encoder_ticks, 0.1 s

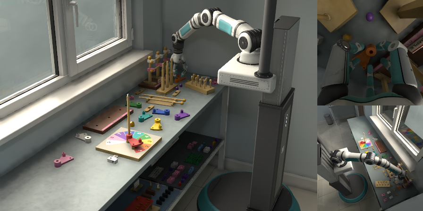R joints 32 75 52 0 54 -17, 654 -372 787, 0 0 -100, 96 -26 0, 59, tips 0 -38 147, 36 -12 147, 22 30 147, -22 30 147, -36 -11 147. Torso joints 725. Base. Camera -556 2267 1865, 42 -81 -41, -89 -46 0
2414,2896,2637,2051,2658,1854,59,0,-38,147,36,-12,147,22,30,147,-22,30,147,-36,-11,147,725,0,0,2048

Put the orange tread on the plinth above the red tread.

2414,2900,2634,2051,2657,1854,57,0,-36,147,34,-11,147,21,30,147,-21,29,147,-33,-11,147,725,0,0,2048
